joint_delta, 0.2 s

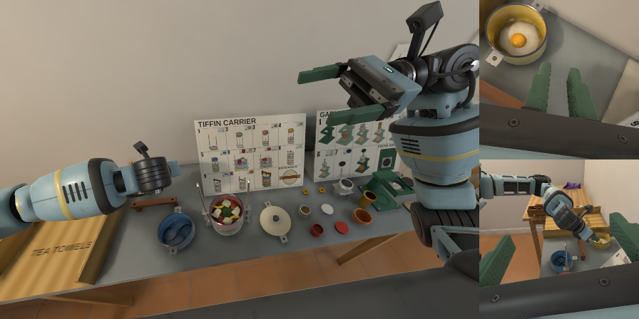R joints 70 40 -6 111 -56 79 -39, 430 -179 454, -2 99 -12, 99 4 17, 110. L joints 98 39 -90 112 -149 89 94, 576 209 138, 66 25 -71, 34 -94 -2, 20. Torso joints 436. Base. Head -7 45. Camera 178 -10 569, 70 -9 -71, -13 -99 0

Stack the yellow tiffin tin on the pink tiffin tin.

L489464512402492511529500 B500500500
